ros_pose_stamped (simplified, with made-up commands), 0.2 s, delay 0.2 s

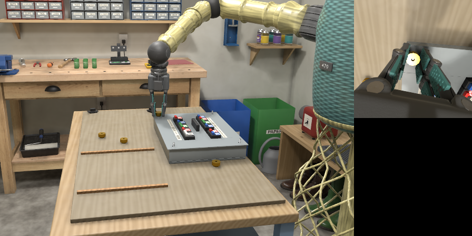R 662 -381 89, 0 0 -100, -95 32 0, 24. Base. Camera 1054 1020 528, -30 -90 -31, -95 31 2
pose: {position: {x: 0.6622, y: -0.3806, z: 0.0893}, orientation: {x: -0.583, y: 0.813, z: 0.001, w: 0.002}}
gripper: {position: 0.0239}
base: {forward: 0.0000, left: 0.0000, turn_left: 0.000}

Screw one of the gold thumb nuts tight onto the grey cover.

pose: {position: {x: 0.6622, y: -0.3810, z: 0.0887}, orientation: {x: -0.803, y: 0.596, z: 0.002, w: 0.001}}
gripper: {position: 0.0350}
base: {forward: -0.0001, left: 0.0000, turn_left: 0.000}
